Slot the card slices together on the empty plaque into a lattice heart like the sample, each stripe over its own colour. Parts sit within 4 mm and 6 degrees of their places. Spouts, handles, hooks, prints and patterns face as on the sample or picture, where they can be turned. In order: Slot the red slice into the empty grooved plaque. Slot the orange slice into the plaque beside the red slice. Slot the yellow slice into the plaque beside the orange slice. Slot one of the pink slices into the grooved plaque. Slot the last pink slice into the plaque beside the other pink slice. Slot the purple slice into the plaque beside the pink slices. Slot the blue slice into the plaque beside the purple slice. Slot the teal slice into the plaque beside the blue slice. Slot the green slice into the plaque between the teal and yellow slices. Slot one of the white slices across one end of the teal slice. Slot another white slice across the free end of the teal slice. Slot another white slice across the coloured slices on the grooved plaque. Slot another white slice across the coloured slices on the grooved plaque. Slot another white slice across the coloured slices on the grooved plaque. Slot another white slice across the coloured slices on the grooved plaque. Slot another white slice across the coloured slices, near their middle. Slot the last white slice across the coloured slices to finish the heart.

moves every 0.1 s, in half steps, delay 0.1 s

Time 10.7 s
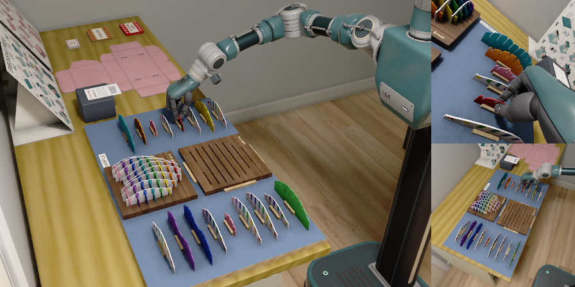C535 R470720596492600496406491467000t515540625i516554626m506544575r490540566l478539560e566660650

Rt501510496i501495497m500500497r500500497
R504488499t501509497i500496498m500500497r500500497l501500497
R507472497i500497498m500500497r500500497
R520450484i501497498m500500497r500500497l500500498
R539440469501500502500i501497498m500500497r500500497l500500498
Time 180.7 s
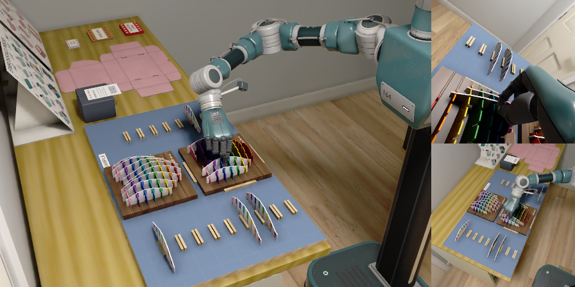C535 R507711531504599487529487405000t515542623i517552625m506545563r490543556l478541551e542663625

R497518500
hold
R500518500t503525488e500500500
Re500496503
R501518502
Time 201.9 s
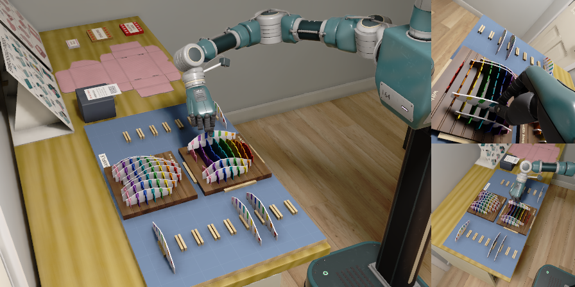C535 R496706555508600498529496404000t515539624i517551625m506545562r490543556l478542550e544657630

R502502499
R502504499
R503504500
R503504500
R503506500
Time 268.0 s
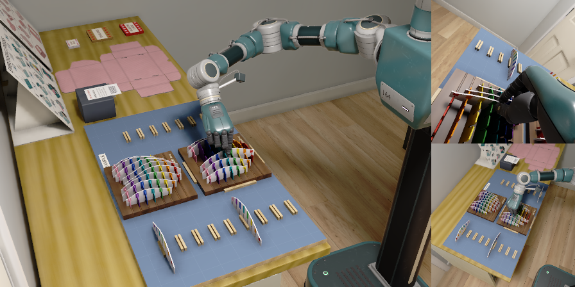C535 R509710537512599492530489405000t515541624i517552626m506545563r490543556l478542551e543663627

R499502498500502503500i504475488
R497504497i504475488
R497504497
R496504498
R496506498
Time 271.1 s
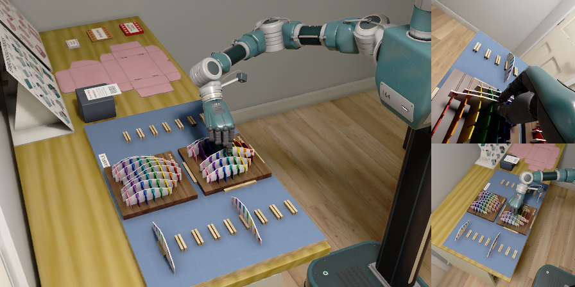C535 R509709538508598484530482406000t516541624i518552626m506545563r490543556l478542551e546664630

hold
R503500497
R502500496
R502502496
hold
R503504497
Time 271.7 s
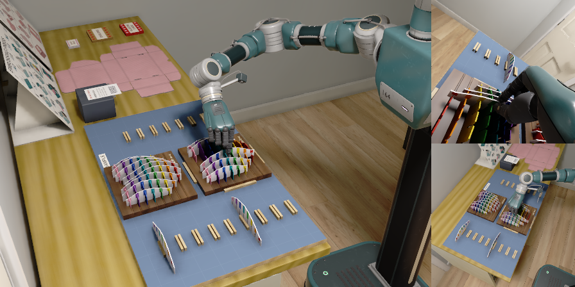C535 R509709538508598484531482406000t516541624i518552626m506545563r490543556l478542551e546664630

R505504496
R507504497
R509504498
R508504501
R507504502
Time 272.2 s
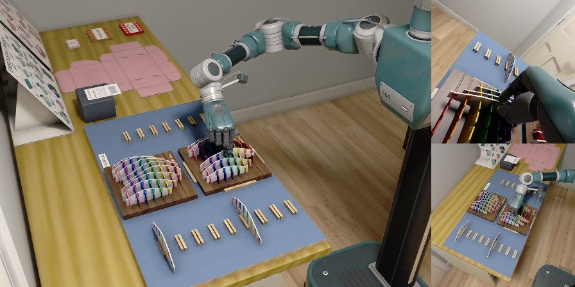C535 R509709537508598484530482406000t516541624i518552626m506545563r490543556l478542551e546664630

R505504503
R504506502
R503506500
R500506500
R502506499
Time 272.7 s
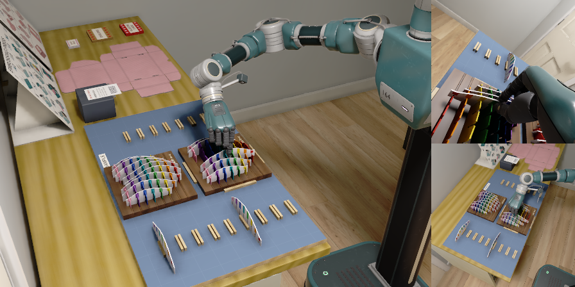C535 R509710538508598484530482406000t515542624i518552626m506545563r490543556l478542551e546664630

R502506499
R503506497
hold
hold
hold
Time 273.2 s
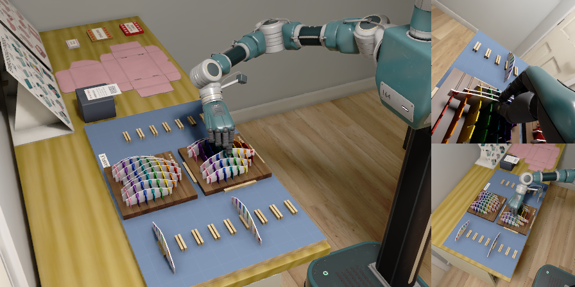C535 R509710537508598484530482406000t516542624i518552626m506545563r490543556l478542551e546664630

R503502500497500500500t505516493i502483493
R503500503493500498500t505514494i502485494
R503500503491500495500t504513495i502486495
R503498503488502494500t503511496i501486495
R504500502487502493500t502510497
R503500503488504494500t502510497i500487496e506502508
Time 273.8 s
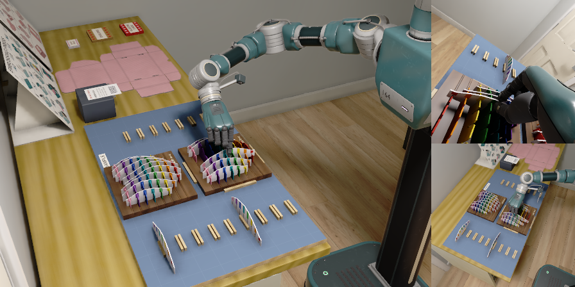C535 R509710538511597478529476408000t517541624i518553626m506545563r490543556l478542551e547666631

R501500502492502496500i502489496
hold
hold
Ri501491497
R503500497503500500500t504513495i502489496
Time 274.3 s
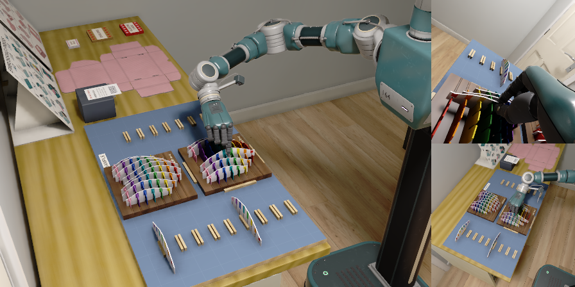C535 R509709538514595472527469409000t515540625i517551625m506545563r490543556l478542551e548666632

R505498496512500506500t503515494i502487495
R506498495520500509500
R506498495524500511500
R506500495523500512500
R506502498515500509500
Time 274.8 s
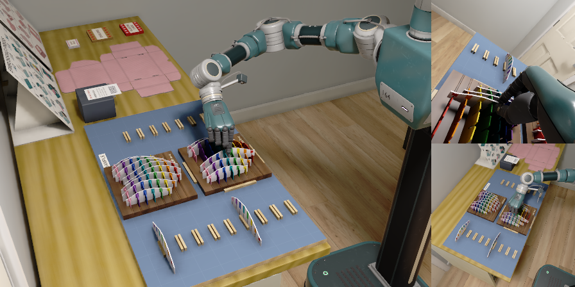C535 R509709538509598483529482406000t515540624i517551625m506545563r490543556l478542551e546664631

hold
R503504503
R501504504
R501504504
R501504504
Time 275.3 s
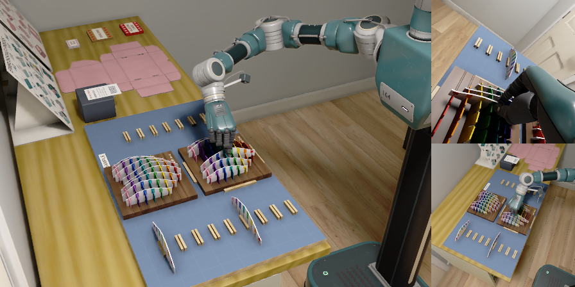C535 R509710538505599490529489405000t515540624i517551625m506545563r490543556l478542551e545662630

hold
R503506503
R503506500
R504506499
hold
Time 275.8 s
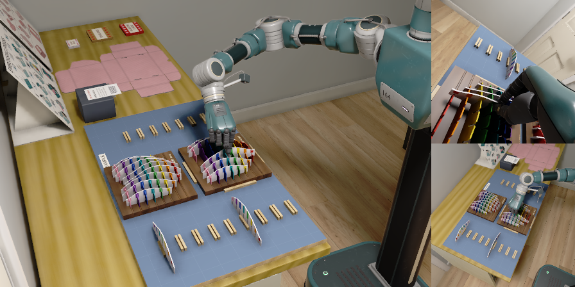C535 R509710538505599489529488405000t515540624i517551625m506545563r490543556l478542551e545663630

R504506499
hold
hold
hold
R503502497t505516495i502488496
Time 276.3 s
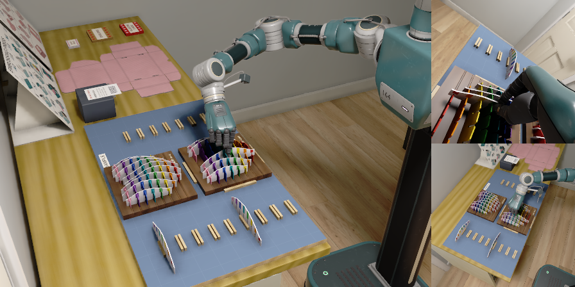C535 R509710538505599490529489405000t515540624i517551625m506545563r490543556l478542551e545663630

R503500495t505515495i502489496
R503500495t504514495i502490496
Rt503512495
R505500496500500500500t503511496i502489496
Rt503510497
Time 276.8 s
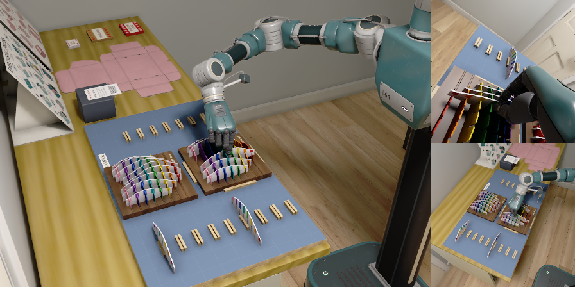C535 R509710538505599490529489405000t516541624i517553626m506545563r490543556l478542551e545663630

hold
Rt503510497i501489496
Rt502507497i501492497
R503498497t500503499i500497499
Rt500499500i500501500
Ri500501500
R503498497t500498500i500502500
